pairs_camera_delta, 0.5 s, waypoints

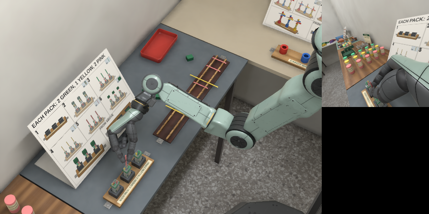R -119 168 1548, 14 99 5, -99 14 -5, 0, tips 18 46 148, 22 65 151, 8 52 82, -13 49 73. Base. Camera 1449, 1 -62 -78

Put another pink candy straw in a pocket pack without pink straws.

position x=+0 y=+22 z=+24 rotation rx=-0.1 ry=-0.8 rz=+0.2 grip=+1 thumb thumb_x=+1 thumb_y=+4 thumb_z=-1 index index_x=+0 index_y=-3 index_z=-1 middle middle_x=+0 middle_y=+0 middle_z=+1 ring ring_x=+0 ring_y=+0 ring_z=+1 | base forward=+0 left=+0 turn_left=+0.0
